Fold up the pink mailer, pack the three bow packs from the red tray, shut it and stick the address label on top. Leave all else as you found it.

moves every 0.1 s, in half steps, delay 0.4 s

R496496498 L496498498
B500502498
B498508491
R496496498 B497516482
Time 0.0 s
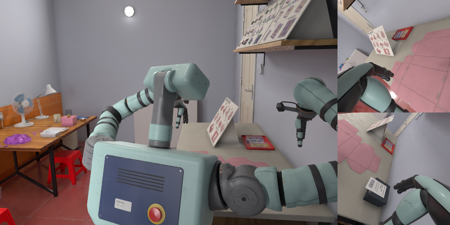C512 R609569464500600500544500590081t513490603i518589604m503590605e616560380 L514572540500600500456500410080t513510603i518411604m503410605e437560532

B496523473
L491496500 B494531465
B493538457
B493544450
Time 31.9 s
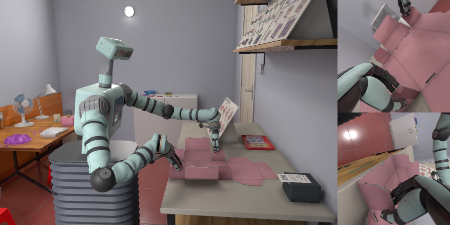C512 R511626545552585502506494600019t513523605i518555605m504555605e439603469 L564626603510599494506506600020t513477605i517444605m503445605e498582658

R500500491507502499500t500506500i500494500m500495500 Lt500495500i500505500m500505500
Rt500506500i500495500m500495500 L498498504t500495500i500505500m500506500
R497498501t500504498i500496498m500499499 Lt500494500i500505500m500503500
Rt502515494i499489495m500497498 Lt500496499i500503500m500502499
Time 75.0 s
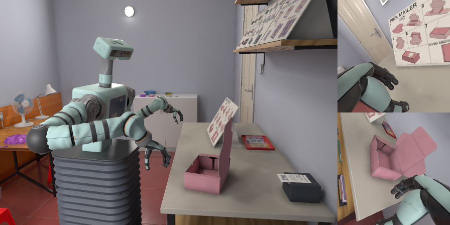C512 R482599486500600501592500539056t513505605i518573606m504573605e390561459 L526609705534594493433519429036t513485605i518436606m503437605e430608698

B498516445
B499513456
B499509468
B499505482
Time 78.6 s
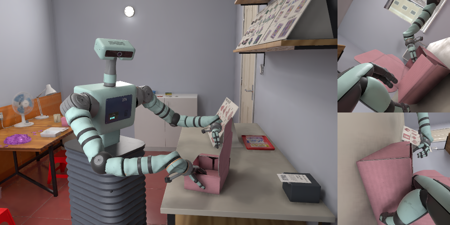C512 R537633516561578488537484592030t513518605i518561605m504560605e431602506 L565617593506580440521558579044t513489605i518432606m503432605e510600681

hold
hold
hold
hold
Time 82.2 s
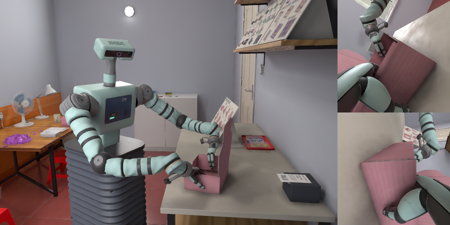C512 R536634516561578488537484591005t513528604i518546605m503547605e431603507 L556635569516595475537517591044t513489605i518433605m504432605e520598660

L497498501505500498500t500495500
L497498501511500496500
L499498502514500493500t500495500
L499498502516500494500t500495500
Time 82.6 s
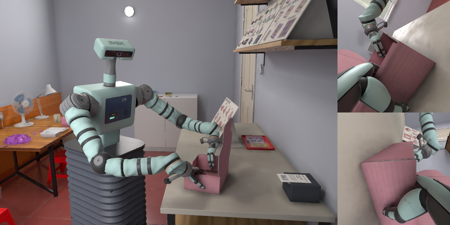C512 R536634516561578488537484591005t513528604i518545605m503547605e431603507 L556635569517596476537516592039t513486605i518433606m504435606e521598661

L499498502515500496500t500495500
L500498500513500495500t500495500
R499506497499500497500 L498496499513500495500t500496500
L498496499513500495500t500496500
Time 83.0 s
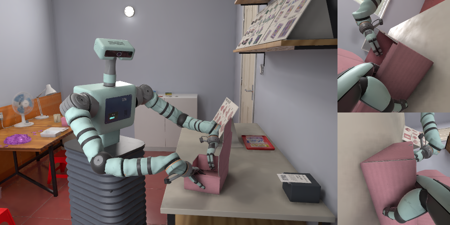C512 R536634516561578488537485591005t513528604i518545605m503547605e431603507 L556635570520597484537508593035t513480605i518432606m504433606e522596660

L500498500503500499500t499496500
L501498503487500505500t499495500
L500498504476500509500t500495500
L502498505473500510500t500495500
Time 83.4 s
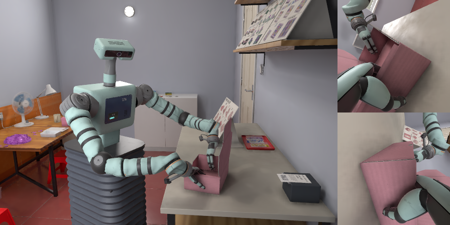C512 R536634516561578488538485591005t513528604i518545605m503547605e431603507 L556635570524597494537496593029t513475605i518432606m504433606e524594658

L502498505479500508500t500495500
Lt500495500
Lt500495498i499504499m500503499
Lt502485493i499512498m500507498
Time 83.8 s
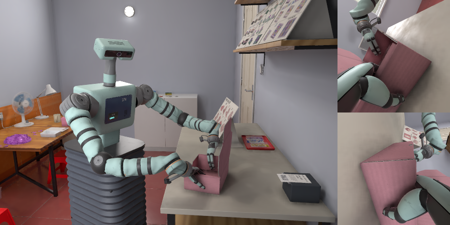C512 R536634516561578488538485591005t513528604i518545605m503547605e431603507 L556635570520597484537508592024t513470605i518432606m504433606e523595660

Lt503475486i499519496m500510497
Lt504474485i500518496m500509498
Rt500511496i500494498m501495498 Lt504475485i500514496m500507498
Lt504476486m500505499
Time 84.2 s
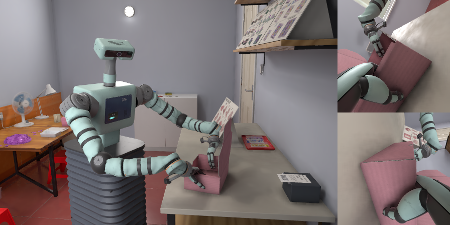C512 R536634516561578488538485591005t513528604i518545605m503547605e431603507 L556635571517596477537515592019t513466605i518434605m504434605e521597662

Li499510497
Lt504476486
L495496496500502500500
L496494494509502495500
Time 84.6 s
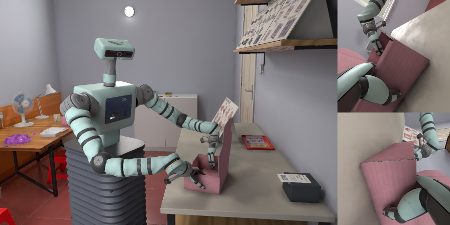C512 R536634516561578488537484591005t512528604i518545605m504547605e431603507 L557635571518596478537514592005t512461602i518444604m504442603e521597662

L494494493519500493500
L494496493521500492500
L494496493521502492500t504477487i500511497
L494496493521500492500
L496496494516500494500
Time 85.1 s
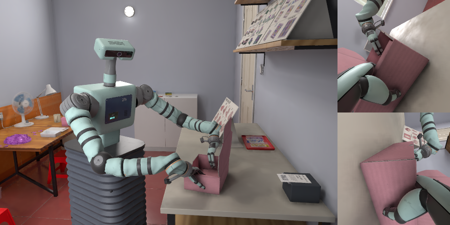C512 R536634516561578488537484591005t512528604i518545605m504547605e431603507 L557635571520597483537508593004t512460602i517444604m504442603e523595661

L495496496497500501500
L496496498481500507500
Rt501512496i499496498 L497496501475500511500
L499498502473500510500
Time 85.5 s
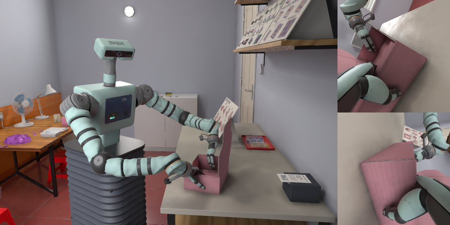C512 R536634516561578488537484591005t512528604i518545605m504547605e431603507 L557635571525597497537493593004t513460603i517443604m504443603e525592658

L499498502473500510500
L498496499479500508500t503476487i500513496m500507498
L498496499488500503500
hold
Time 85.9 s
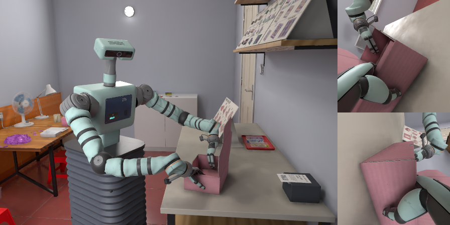C512 R536634516561578488537484591005t512528604i518545605m504547605e431603507 L557635571521597488537503593004t513460603i517444604m504443603e524594661

hold
hold
hold
L496492500
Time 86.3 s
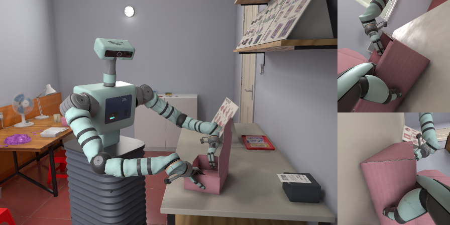C512 R536634516561578488537484591005t512528604i518545605m504547605e431603507 L557636571517596476536517592004t512461604i518445604m504444604e520597663

hold
Lt504474486i499510497
hold
hold
L496494498508504497500t504476487i500509497m500505498
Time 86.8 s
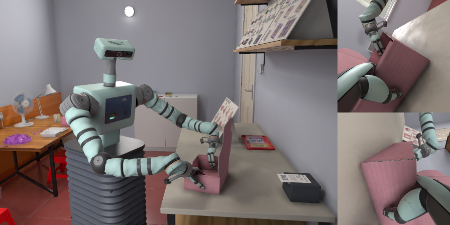C512 R536634516561578488537484591005t512528604i518545605m504547605e431603507 L557635571517596476536517592004t512461604i518445604m503444604e521597663

L495496496516502490500t503479489i500508498m500504498
L495496496499498478500t503481490i500507498m500504498
L497496497479496464500t503483491i499507498m500504498
L499496497470496455500t502484492i499506498
L499496497470496455500i499505499
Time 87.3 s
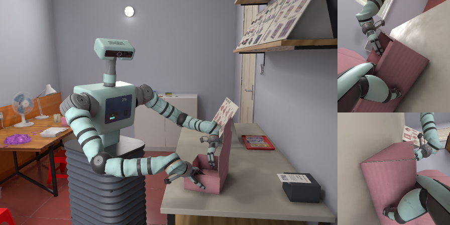C512 R536634516561578488537485591005t512528604i518545605m504547605e431603507 L557635571520596482537510592004t512460604i518444604m503443604e522596663

L496504498480496471500t499482492i500504499m500503499
L496514498491498485500t497482491i500503499m500502499
L496520498500502491500i500502499
L498520499504502491500t499481491i499505498m500501500
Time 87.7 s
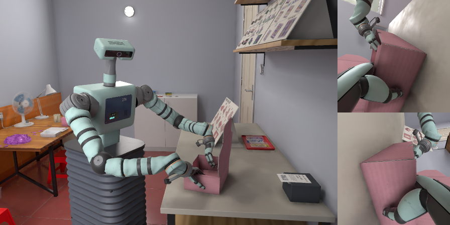C512 R536634516561578488538484591006t512528604i518545605m504546605e431603507 L558634571545584470537513592005t516462604i518445604m503443603e516601668

hold
Rt502513496i500496499
L498518499i500505499
hold
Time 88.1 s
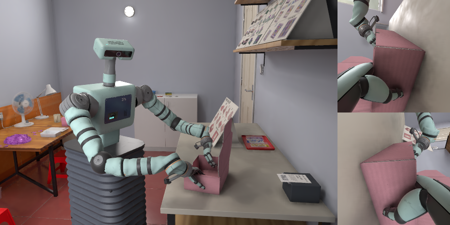C512 R536634516561578488538485591006t512528604i518545605m504547605e431603507 L558634570551580468536514592006t515462604i518445604m503443603e512604669

Lt500482492
hold
L499516497t500486494i500504499m500501500
L500504496495504491500t500495498i500501500
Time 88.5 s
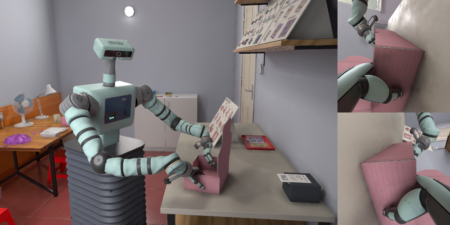C512 R536634516561578488538485591005t512528604i518545605m504547605e431603507 L558634570551580469535513593006t515462604i517445604m503443604e512604669

L501492494492504494500t500501500i500499500m500499500
L500488491i500498500m500498500
Lt499500499i500497500m500497500
L497494497t499500499i500497500m500497500
L497488497500502500500t498504499i500494501m500494501
L495458497507502514500t497517499i500488501m500489501
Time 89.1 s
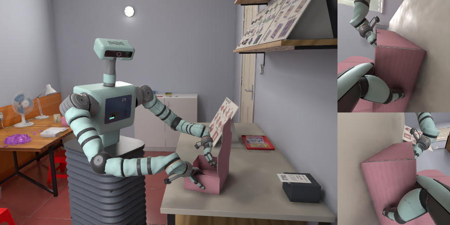C512 R536634516561578488538485591005t513528604i518545605m504546605e431603507 L558633570551579466537515592009t517466605i518444604m503442604e513604669

L492426503513502528500t496520498i500490501m500491501
L494406513516496536500i500495500m500496500
L497406521515490535500t499506500i500501500m500501500
L499440517510492522500t500500501i500503500m500503500
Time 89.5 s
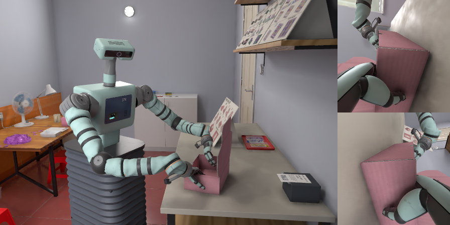C512 R536634516561578488538484591005t513528604i518545605m504546605e431603507 L558631569550580466538515591020t515471605i518439605m503437604e513603669

Lt500498501i500504500m500504500
Lm500504500
Lt500499500i500502500
hold
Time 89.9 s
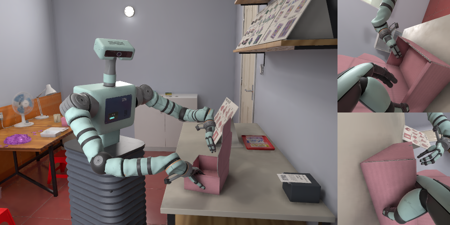C512 R536634516561578488538485591005t513528604i518545605m504546605e431603507 L556612572530593477530514594042t512487604i518433605m503432605e525587670

hold
L500500500
L501502498
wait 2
R497498497t502511497i499497499 L507496538492480503500e476512537
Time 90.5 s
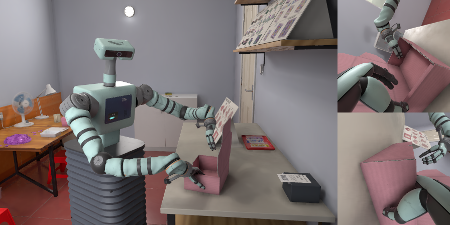C512 R536634516561578488538485591005t513528604i518545605m504546605e431603507 L556612572529593477530514595037t513485604i518436605m503436605e525587670

R497490497t501505499i500499499m500498499 L514492575481460507500
R498488499t500499500i500499500m500500499 L515490588477454507500
R497490501t499499500i500501500m500501500 L513492587480454506500
R496492500501502498500t500498500i500502500m500502500 L514492585480454506500
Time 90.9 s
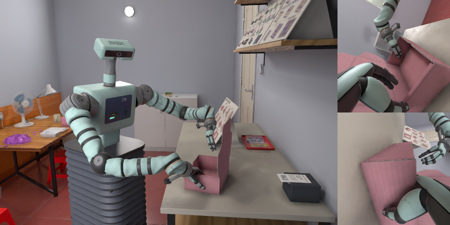C512 R536634516561578488538485591005t513528604i518545605m504546605e431603507 L556612572529593477530514595037t513485604i518436605m503436605e525587669

R496488500502502501500t500498500i500503500m500502500 L514492584480454506500e432522557
R494460499505498513500t500496500i500505500m500505500 L514492585480452506500e429530544
R489430499507496528500t500491500i500512500m500511500 L515492586480452506500e426532537
R474416490505500527500t500486500i500517500m500516500 L515492586480452506500e427536524
